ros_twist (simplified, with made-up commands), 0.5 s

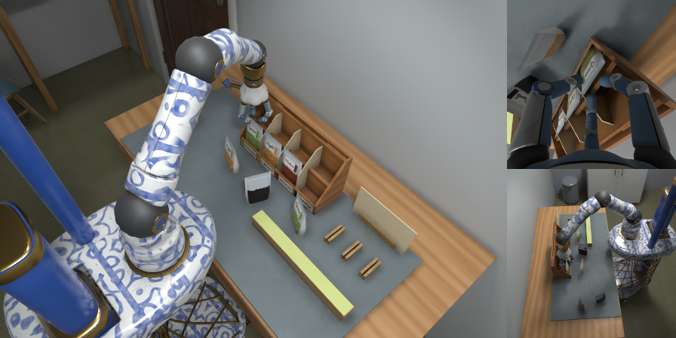R 560 191 173, 2 1 -100, 100 -7 2, 29, tips 0 -23 147, 19 11 146, -19 11 146. Base. Camera -55 -486 1078, 41 45 -79, 74 -67 0

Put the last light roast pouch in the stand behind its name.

twist: {linear: {x: -0.164, y: -0.005, z: 0.003}, angular: {x: -0.02, y: 0.05, z: -0.35}}
gripper: {position: 0.030}
thumb: {thumb_x: 0.000, thumb_y: 0.000, thumb_z: 0.000}
index: {index_x: 0.000, index_y: 0.000, index_z: 0.000}
middle: {middle_x: 0.000, middle_y: 0.000, middle_z: 0.002}
cmd_vel: {linear: {x: 0.000, y: 0.000}, angular: {z: 0.000}}
